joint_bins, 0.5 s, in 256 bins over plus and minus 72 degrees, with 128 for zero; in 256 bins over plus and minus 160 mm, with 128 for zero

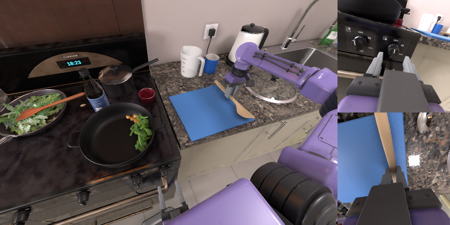R joints 144 78 29 86 -47 -102 39, 465 -542 953, -2 1 -100, -9 -100 -1, 16. L joints -15 12 97 105 102 -87 117, 238 -91 848, 99 -17 0, -17 -99 4, 56. Torso joints 734. Base. Head -26 50. Camera 119 -35 1445, 58 -28 -77, -44 -90 0

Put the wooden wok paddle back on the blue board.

126 128 127 128 127 131 126 0 128 128 128 128 128 128 128 152 128 128 128 128 128 128
